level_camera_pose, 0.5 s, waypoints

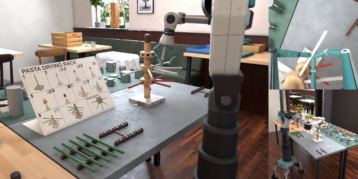R 157 297 1396, -16 98 13, 71 21 -67, 5, tips 0 -14 166, 5 4 167, -6 4 167. Base. Camera 470, 0 29 96, 100 1 0
R539574599484598513571521433005t500500500i500500500m500500500 B500500500

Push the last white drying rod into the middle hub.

R537574597484598513571521433000t500507496i491494494m509494494
